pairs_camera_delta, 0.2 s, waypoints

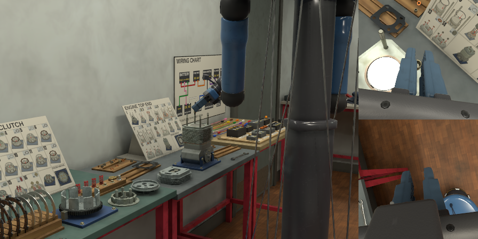R 730 -108 2156, 16 76 63, 80 27 -53, 17. L 77 -55 2173, -76 64 4, -8 -16 98, 11. Base. Camera 1349, 0 -99 -17

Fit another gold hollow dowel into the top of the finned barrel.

R: position x=+0 y=+0 z=+0 | L: position x=+0 y=+20 z=+4 grip=-11 | base forward=+0 left=+0 turn_left=+0.0
